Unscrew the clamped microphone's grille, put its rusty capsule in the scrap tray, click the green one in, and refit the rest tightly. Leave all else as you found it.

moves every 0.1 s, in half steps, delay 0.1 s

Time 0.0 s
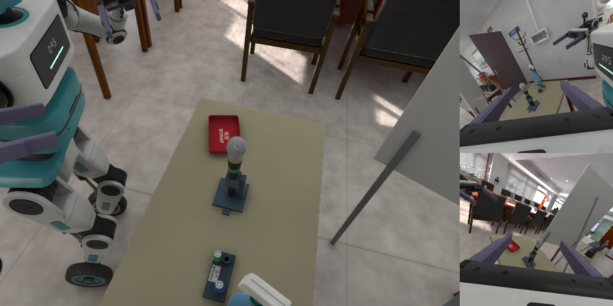C550 R424600347583513553555472421128e375665304 L439608449536516408408525469128e391663539

hold
B503500495
B511500484
B521499468
R504502499 B530499454
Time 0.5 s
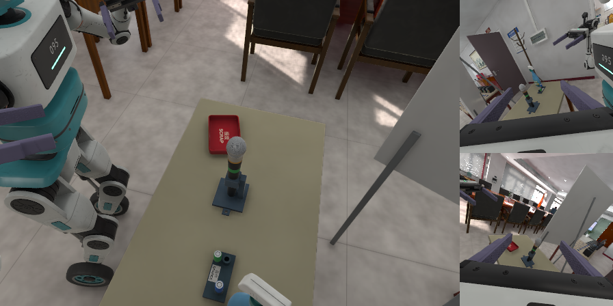C550 R424599344586513549551472419128e374665304 L444608445531516406407525473128e401663537

B538498442
R499500499 L501500499 B543498435
L503500497 B545497431
B544497432
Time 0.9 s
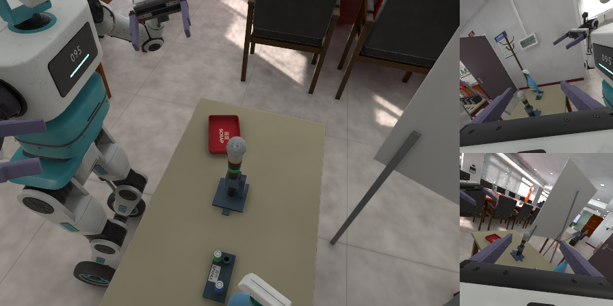C550 R426600333593513534537472411128e371665302 L463608429515516402404525489128e429663530

B540497437
B534498446
B527499458
B518500472
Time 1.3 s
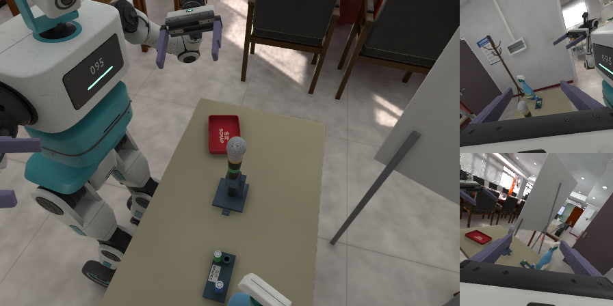C550 R425600320598513517520472406128e365665300 L479608408497516401403525507128e466662512

R501500501 B508500488
L496500504
hold
hold
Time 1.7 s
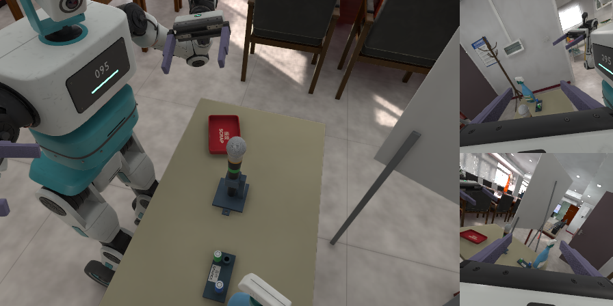C550 R425600318598513514517472405128e363665300 L481608405494516401404525510128e475663507

L503500500
hold
hold
R506504495 L509500489505502490500
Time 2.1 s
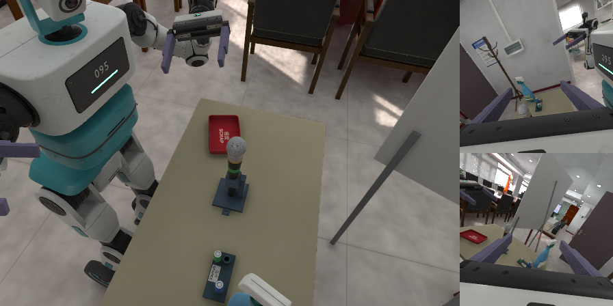C550 R425600318598513514517472405128e363665300 L481608405494516401404525510128e475663507

R515510489500500500497 L521502475512504478494
R528518480 L528504463520508463500
R539524475500500500494 L531506460526514449491
R552532468 L533506462530520442500
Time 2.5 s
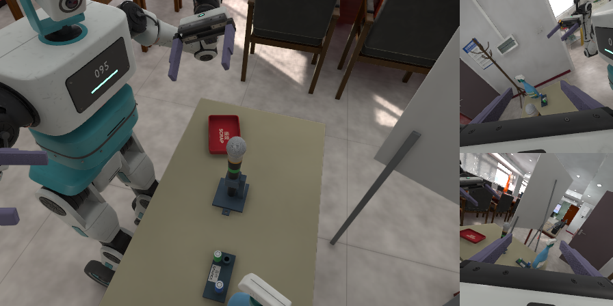C550 R429602315598513514517472406128e365668302 L486608399493528404412544519128e483655505

R561538465500500500495 L531506463532522440500e570424437
R569540469 L530508464533526442497
R575538474500502500495 L528508466532530443495
R576538484501504504500 L527508470532536446500
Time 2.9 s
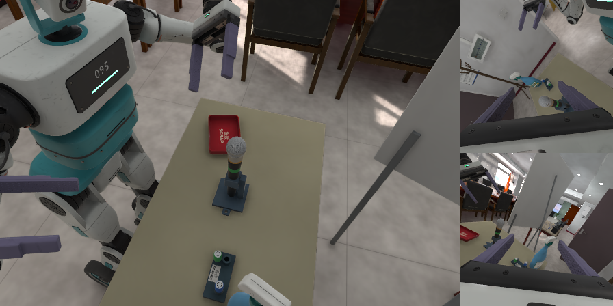C550 R444611308598513515518472406112e368675308 L493610391494553416444568547114e499638492

R577538494504504510495 L526510473533538447497
R576538506508508523500 L525512474533542450500
R574538515513514534495 L522512474534544455500e515422451
R566536526514518542500 L524514475533548459500
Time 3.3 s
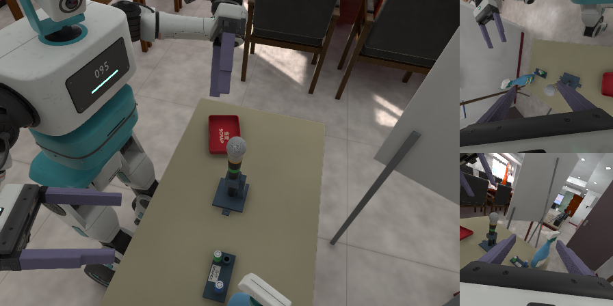C550 R461619308596525511517479404102e369674307 L498613384495575434490566575111e506623477

R553532530514520542495 L522516480531548463495
R536524524512518533500 L518516484524540473500e496424490
R521514516509514524500 L512508489516528482500e493426510
R512508516506510519500 L509504495512522486500e493452498
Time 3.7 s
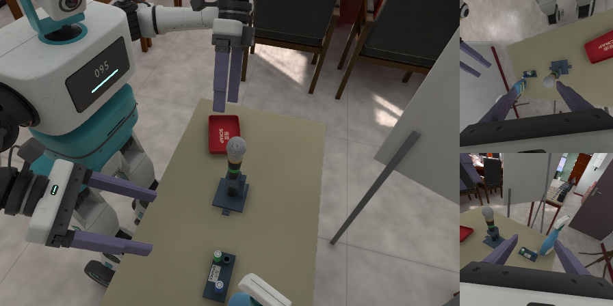C550 R471626314587550503509492401098e369650288 L503616380496588453530546584106e506607469

R514508515506510519500 L506508492513522488500e495468483
R512510510506510519496e508410476 L509510492513522488497e494472481
R508512509506512516500 L509510492512522489500e494472484
R509512513506512516500e563484488 L509510492512522492500e494472481
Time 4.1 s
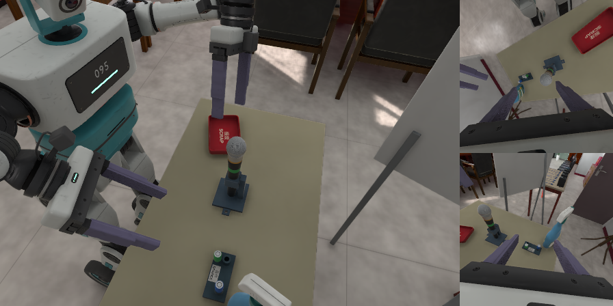C550 R474628317579562499502497400094e369629281 L504618379497593463549534581103e505598466

R511512515505512517500e578496493 L507512493512522492500e492474480
R511510515505510517500 L507512493513522491500e491472478
R509512516505510517494 L509512492513524491497e491476473
R512520522505518526500e602484509 L512522489520536489500e487474457
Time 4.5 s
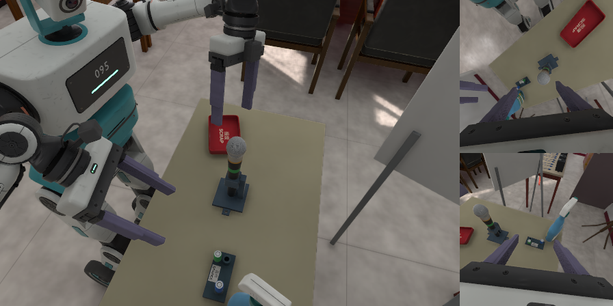C550 R476631320569573495492501400088e390628279 L506621377498597474566521572100e503591460

R514532530507526537495e617462517 L516540488530550488496e481472441
R513538532506526536500e598458521 L517556489532554490500
R508542526503522530497e564468517 L513568491529552493500
R502536517502514517500e531482510 L507562493519534494500
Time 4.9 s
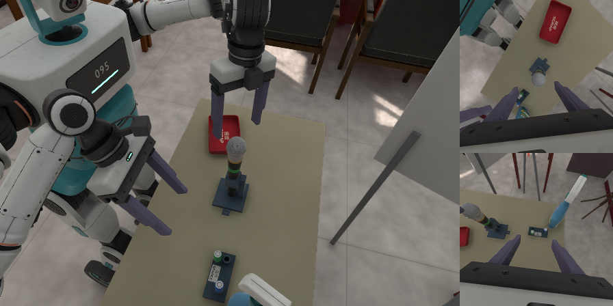C550 R479639326546588488474500403080e410620283 L510632374499600497590502544096e500589447

R500528508e506498503 L504546496
R500516503e493502498 L501526499500502500500
Re496498498 L500508500500500500497
R500500500
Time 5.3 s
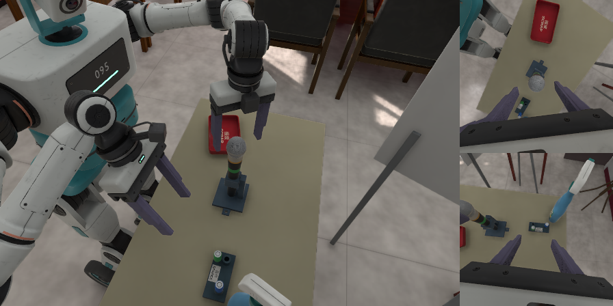C550 R479643328544589487472500404080e411620283 L510639374500600500592500539096e500592445

hold
L500500500500500500497
L500500500499500501497
hold
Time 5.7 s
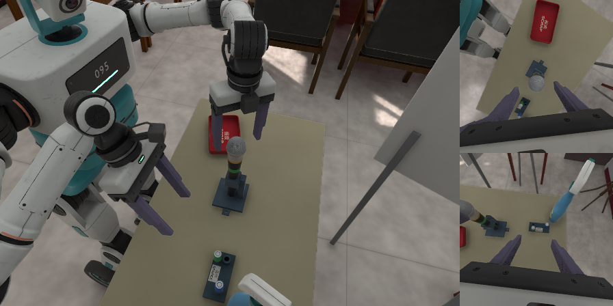C550 R479643328544589487472500404080e410620283 L510639374500600500592500539093e500592445

L500500500500500500500
hold
hold
L500500500500504500500
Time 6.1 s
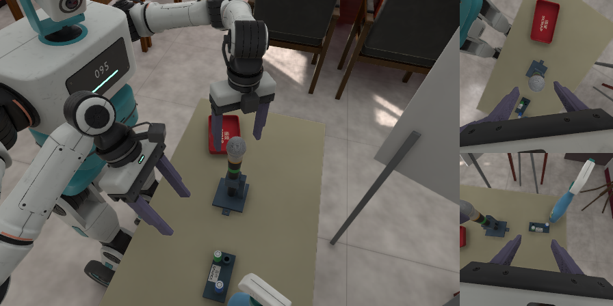C550 R479643328544589487472500404080e410620283 L510639374500600500592500539093e500592446

L500500503500508500500
L498504504500516500500
L500508506500522500492
L500516506500520500500
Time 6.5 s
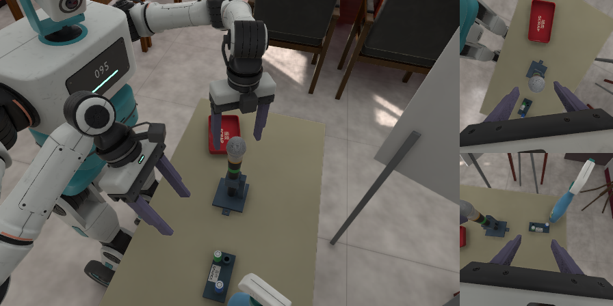C550 R479643328544589487472500404080e410620283 L510639375500600500595500531093e500592446

L500524506500514500476
L498534504
L499542501500502500470
L500538500
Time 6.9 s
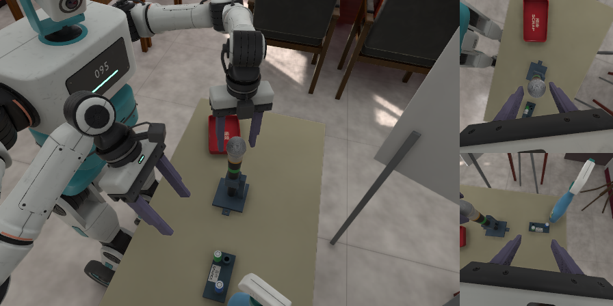C550 R479643328544589487472500404080e410620283 L510645376500600500597500522061e502595448

L500528500
L500516500
hold
hold
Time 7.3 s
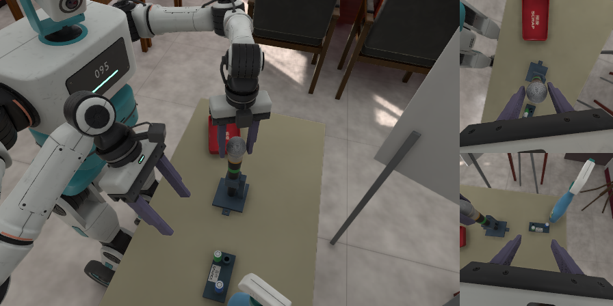C550 R479643328544589487472500404080e410620283 L510651375500600500598500522060e503599449

L500500500500500500460
L500500500500500500460
L500500500500500500460
L499498501500500500460
L499498501500500500490
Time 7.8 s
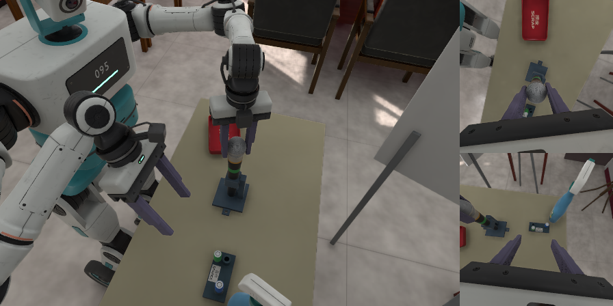C550 R479643328544589487472500404080e410620283 L510651376500600500598500522049e503599449

L499498501501500501490
L499498501500500500490
hold
hold
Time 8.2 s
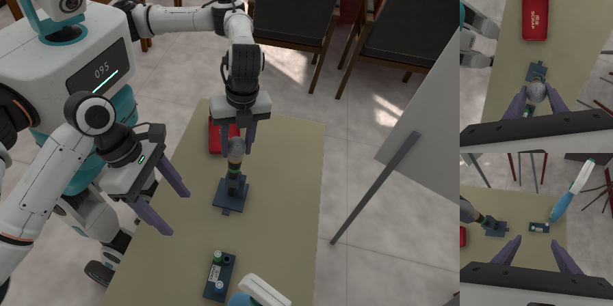C550 R479643327544589487472500404080e410620283 L510651376500600500598500522049e503599449

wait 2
L500498500500452500500
L500498500500406500500
L500498500500388500500
L500498500500386500500
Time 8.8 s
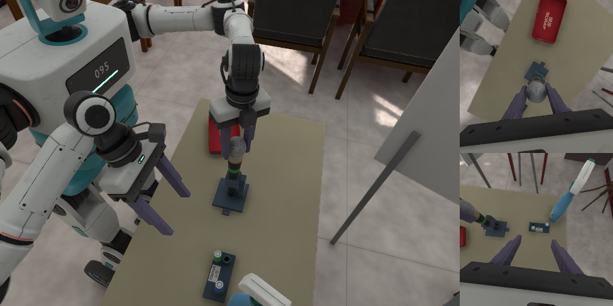C550 R479643328544589487472500404080e410620283 L510651375500600500585500553049e503598449

L500498500500386500500
L501498501500388500500e497484503
L501498501500388500500
L501498501500388500500
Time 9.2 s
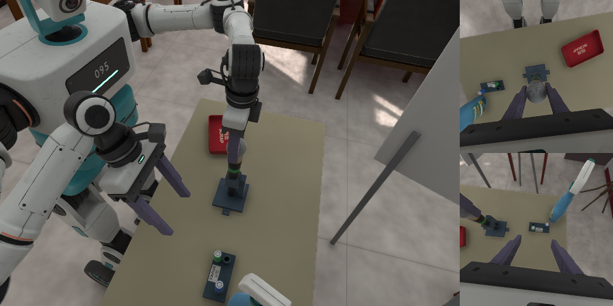C550 R479643328544589487472500404080e410620283 L510650375500600500516500599049e502596449

L501498501500388500500
L500498503500388500500
L500498503500388500500
L500498503500388500500
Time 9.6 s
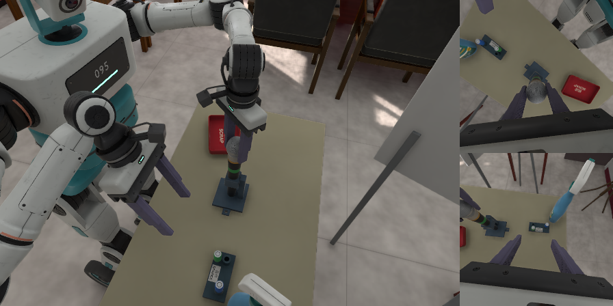C550 R479643327544589487472500404080e410620283 L510650375500600500436500577049e502594449

L500498503500388500500
L500498503500388500500e494480505
L500498503500388500500
L498498504501388499500
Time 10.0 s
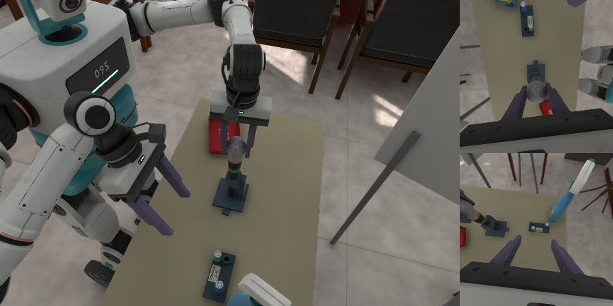C550 R479643327544589487472500404080e410620283 L510650375500600500400500504049e501591449

L498498504500388500500
L498498504500388500500
L498498504501388501500
L497500503501388501500
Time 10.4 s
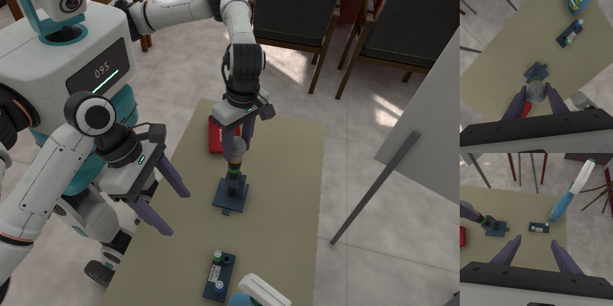C550 R479643327544589487472500404080e410620283 L510650375500600499431500428049e500588450

L497500503500388500500
L497500503500388500500e490476498
L497500503500390500500
L497500503500390500500
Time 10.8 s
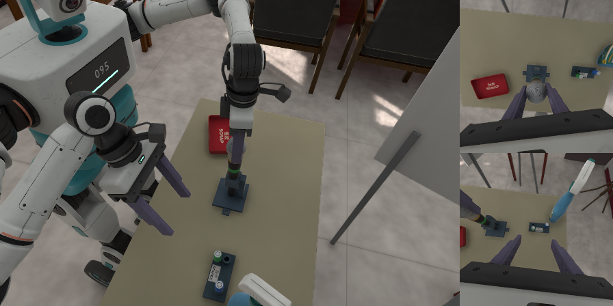C550 R479643327544589487472500404080e410620283 L510650375500600500509500400049e498584450

L497500503500388500500
L499500501500388500500
L497500500500388500500
L499500501500396500500
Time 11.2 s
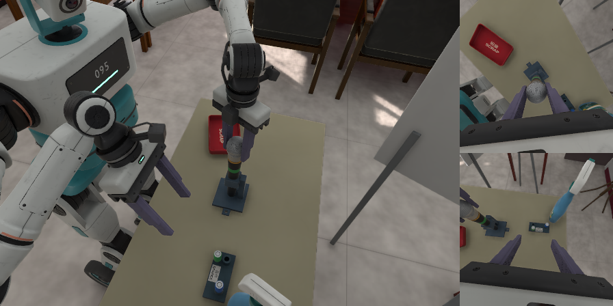C550 R479643328544589487472500404080e410620283 L510650375500600500580500440049e496580450

L499500501500436500500
L499500501500478500500
hold
hold
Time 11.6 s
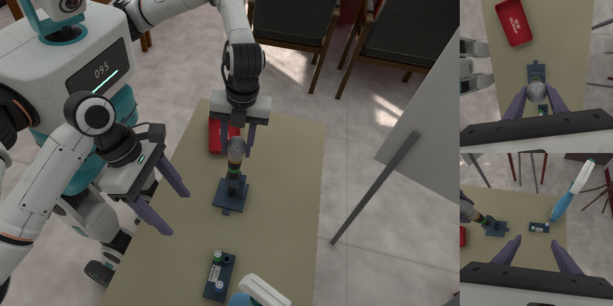C550 R479643327544589487472500404080e410620283 L510650376500600500599500486049e495577449

L499500501500500500512
hold
hold
hold
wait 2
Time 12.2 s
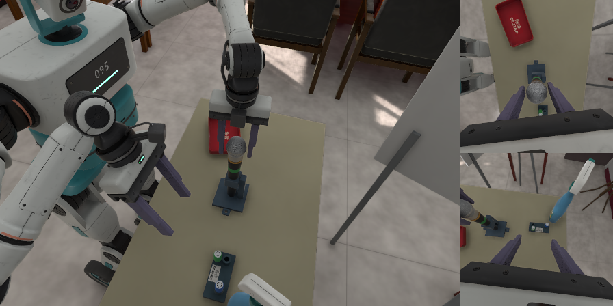C550 R479643328544589487472500404080e410620283 L510650376500600500599500486061e495577449

L501498499500526500500
L501498499500570500500
L501500499500600500500
L500502500500610500500
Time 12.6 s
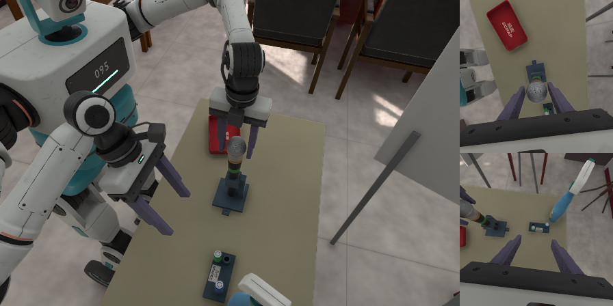C550 R479643328544589487472500404080e410620283 L510650376500600500593500462061e496579449

L500502500500612500500
L500500500500612500500
L500500500500612500500e506512500
L500500500500612500500
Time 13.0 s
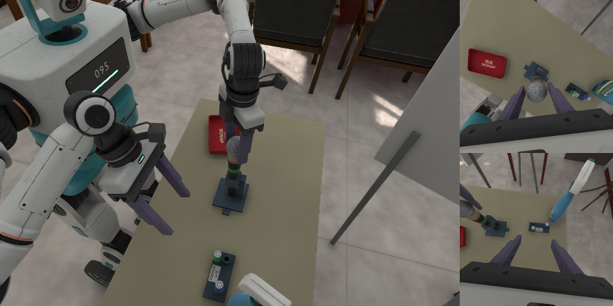C550 R479643328544589487472500404080e410620283 L510650376500600500534500406061e498584450

L500500500500612500500
L500500500500612500500
L500500500500612500500
L500500500500612500500
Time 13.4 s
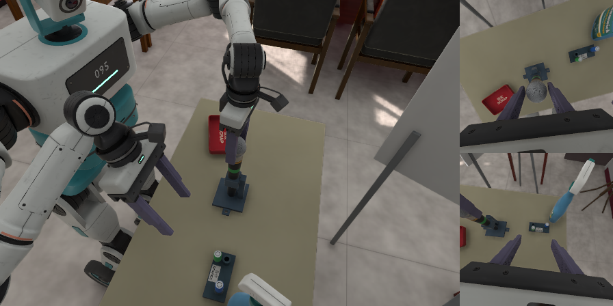C550 R479643328544589487472500404080e410620283 L510650375500600500452500412061e499587450

L500500500499610499500
L500502500500610500500
L500500500500612500500
L500500500500612500500
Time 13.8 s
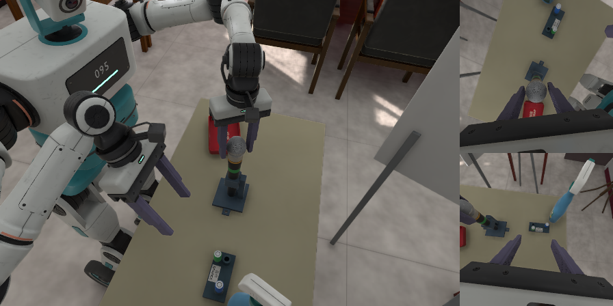C550 R479643328544589487472500404080e410620283 L510650376500600500403500477061e501590450

L500500500500612500500e501504499
L500500500500612500500
L500500500500612500500
L500500500500612500500
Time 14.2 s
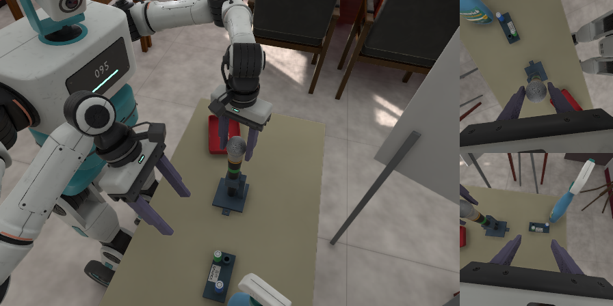C550 R479643328544589487472500404080e410620283 L510650376500600500418500558061e501592450

L500500500500612500500
L500500500500612500500
L500502500500612500500
L500500500500612500500
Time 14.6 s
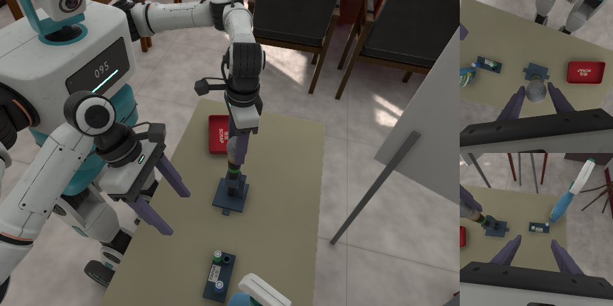C550 R479643328544589487472500404080e410620283 L510650376500600500489500599061e502595449

L500500500501610499500
L500500500501610499500
L500500500500612500500
L500500500500612500500
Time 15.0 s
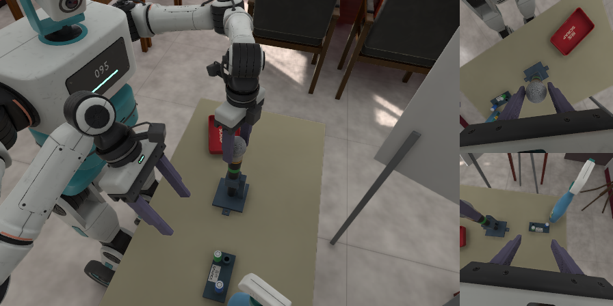C550 R479643328544589487472500404080e410620283 L510650376500600500567500574061e503598449

L500500500500586500460
L500500500500542500460
L500500500500512500460
L500500500500500500460
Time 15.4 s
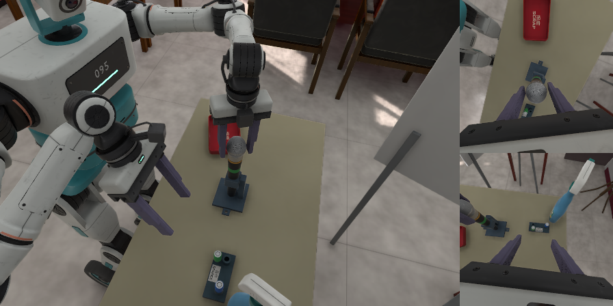C550 R479643328544589487472500404080e410620283 L510650375500600500597500523058e503599449

L500500500500498500490
L500500500500500500490
L500500500500474500490
L500500500500430500500e499490501
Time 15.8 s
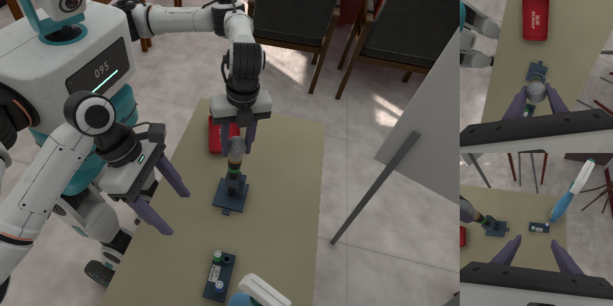C550 R479643328544589487472500404080e410620283 L510650375500600500597500522048e503599449

L500500500500398500500
L500500500500390500500
L501500501500388500500
L501500501500388500500
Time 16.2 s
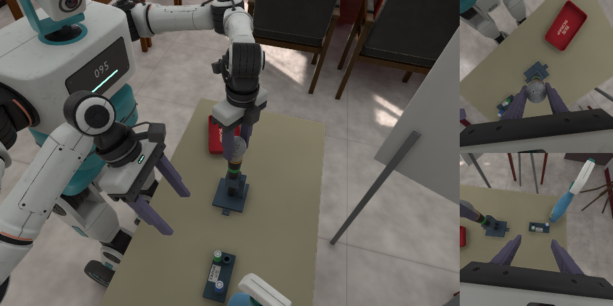C550 R479643328544589487472500404080e410620283 L510650375500600500563500577048e503597449

L501500501500388500500
L501500501500388500500
L501500501500388500500e496484501
L501500501500388500500
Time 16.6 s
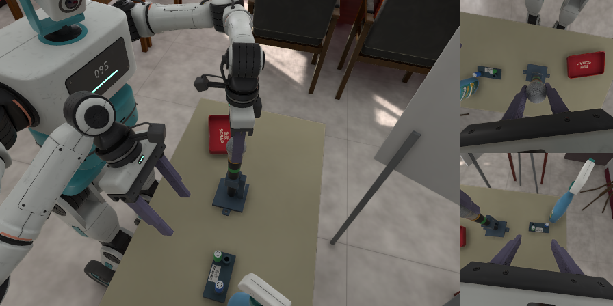C550 R479643327544589487472500404080e410620283 L510650375500600500484500599048e502596449

L501500501500388500500
L501500501500388500500
L500500503500388500500
L500500503500388500500
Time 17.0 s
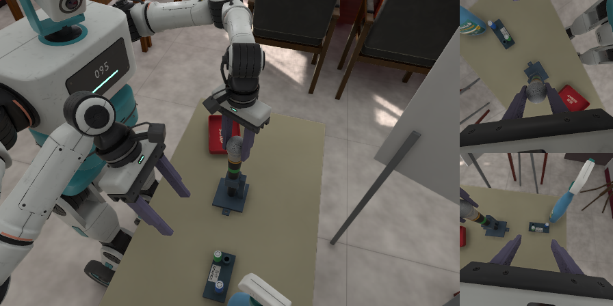C550 R479643327544589487472500404080e410620283 L510650375500600500416500554048e501593449

L500500503500388500500
L500500503500388500500e494480503
L500500503500388500500
L500500503500388500500
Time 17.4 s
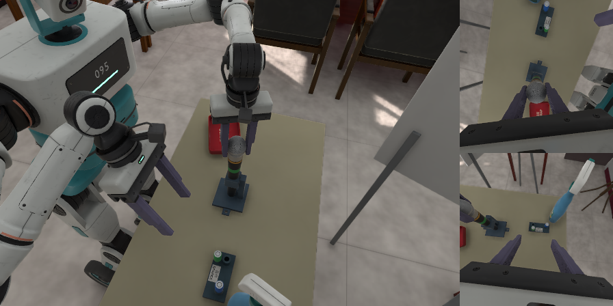C550 R479643327544589487472500404080e410620283 L510650375500600500404500473048e500590449

L500500503500388500500
L498500504500388500500
L497500503500388500500
L499500501500388500500
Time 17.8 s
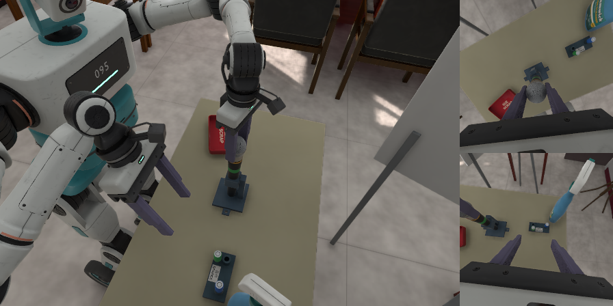C550 R479643327544589487472500404080e410620283 L510650375500600500457500410048e499586450

L499500501500388500500
L499500501500388500500
L499500501500388500500e489476500
L499500501500388500500
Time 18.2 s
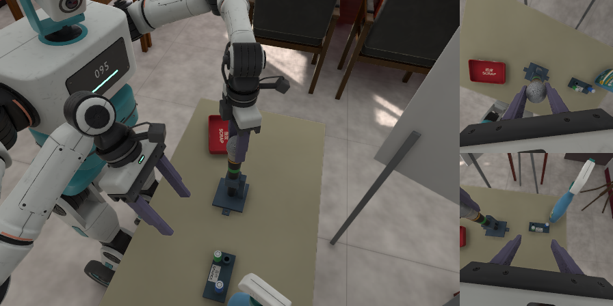C550 R479643328544589487472500404080e410620283 L510650375500600500539500408048e498583449

L499500501500388500500
L499496501500388500500
L500496500500414500500
L500494500500458500500
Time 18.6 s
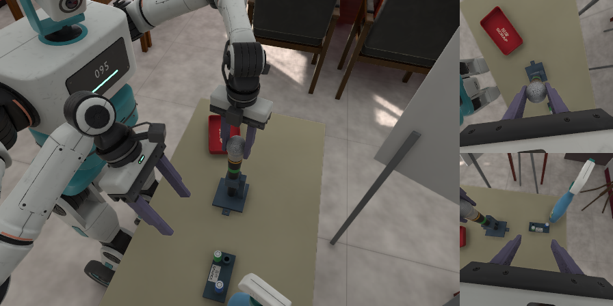C550 R479643328544589487472500404080e410620283 L510650376500600500595500468048e495578449

hold
hold
L500500500
hold
hold
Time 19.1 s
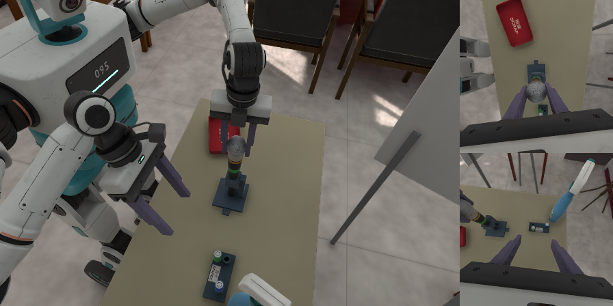C550 R479643328544589487472500404080e410620283 L510650376500600500599500486048e495578449

hold
L500500500500500500513
hold
hold
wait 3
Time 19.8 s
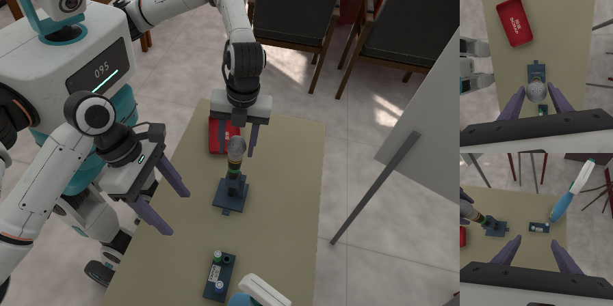C550 R479643328544589487472500404080e410620283 L510650375500600500599500486061e495578449

L500500500500504500500
L500500500500538500500
L499502501500582500500
L500502500500606500500
